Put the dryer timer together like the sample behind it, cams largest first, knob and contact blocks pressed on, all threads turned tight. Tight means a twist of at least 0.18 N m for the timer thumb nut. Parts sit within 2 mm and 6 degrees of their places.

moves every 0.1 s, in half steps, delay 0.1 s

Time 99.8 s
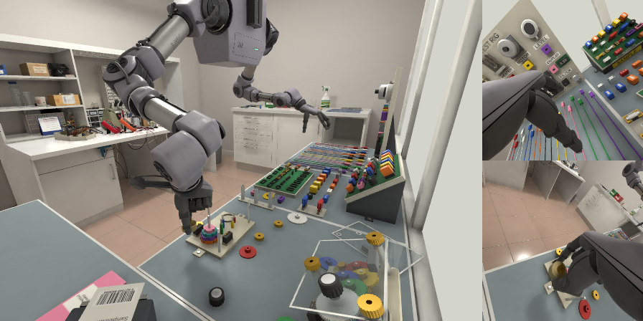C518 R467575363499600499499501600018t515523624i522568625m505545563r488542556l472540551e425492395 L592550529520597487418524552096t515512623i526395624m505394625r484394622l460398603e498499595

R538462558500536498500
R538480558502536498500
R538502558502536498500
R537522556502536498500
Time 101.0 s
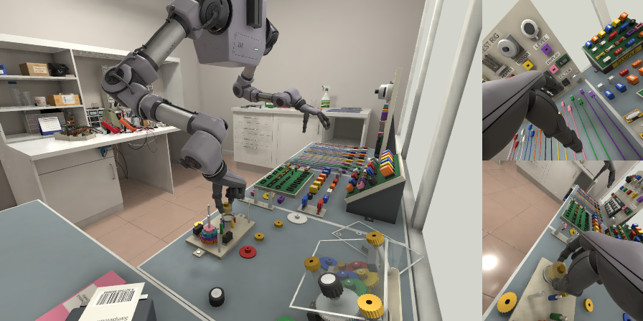C518 R487584393499600499560501580018t515523624i522568625m505545563r488542556l472540551e416499414 L592550529520597487418524552096t515512623i526395624m505394625r484394622l460398603e498499595

R500518502
R500504500
hold
hold
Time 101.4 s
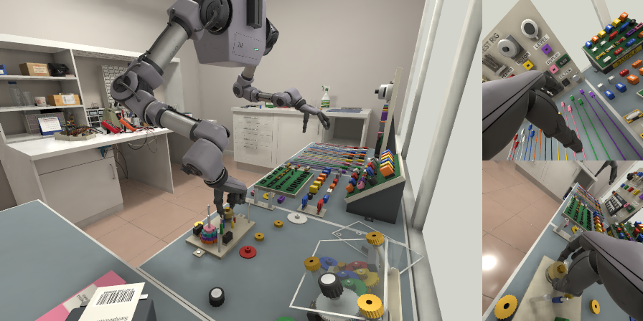C518 R487588394500600499561501579018t515523624i522568625m505545563r488542556l472540551e418501415 L592550529520597487418524552096t515512623i526395624m505394625r484394622l460398603e498499595

R500500500
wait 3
R502502500
R502504500502500502500
R500506500
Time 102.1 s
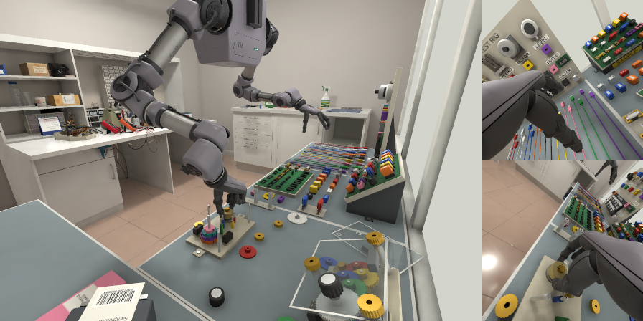C518 R487588394500600499561501579018t515523624i522568625m505545563r488542556l472540551e418501415 L592550529520597487418524552096t515512623i526395624m505394625r484394622l460398603e498499595

R500506500
R500508500
R500508500t502512498i499488497r500501500
Rt501504499i500496499r500501500
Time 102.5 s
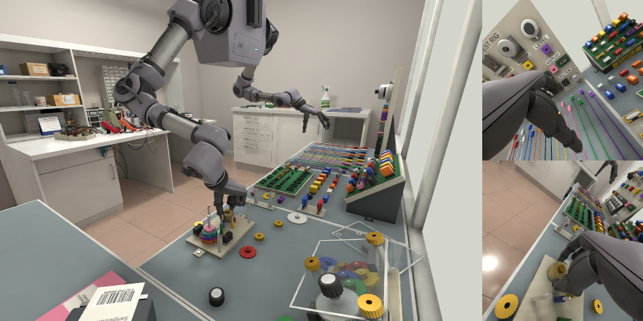C518 R487590394499600500561501579018t515523624i522568625m505545563r488542556l472540551e420503416 L592550529520597487418524552096t515512623i526395624m505394625r484394622l460398603e498499595

Rt500499500i500501500r500499500
R498502500r500499500
Ri500501500
Rt500499500
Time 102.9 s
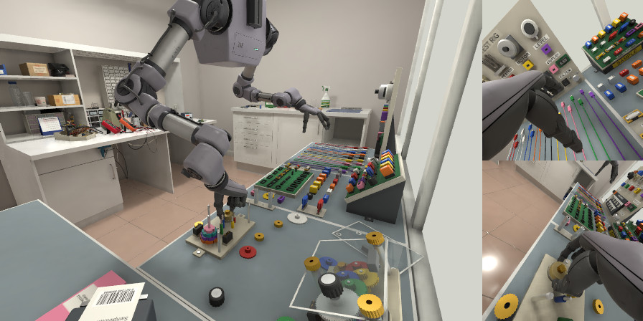C518 R487590394499600500561501579021t515522624i522570626m505545563r488542556l472540551e420503416 L592550529520597487418524552096t515512623i526395624m505394625r484394622l460398603e498499595

Rt500497500i500503500
Rt501495500i501506500m500499503r500499503l500499502
Rt501496500i501506500m500499507r500499505l500499504
Rt500499500i500503500m500498508r500500507l501498505
